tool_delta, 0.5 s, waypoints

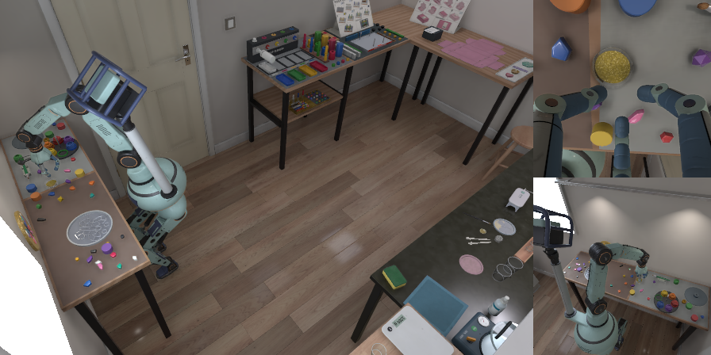R -1103 1334 1341, 0 100 0, -22 0 98, 40, tips 0 -27 146, 24 14 146, -25 14 147. Base. Camera 1411, 1 71 70, 100 -1 0

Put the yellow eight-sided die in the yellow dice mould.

R451362518501500513501t500500500i501500500m500501500 B500500500
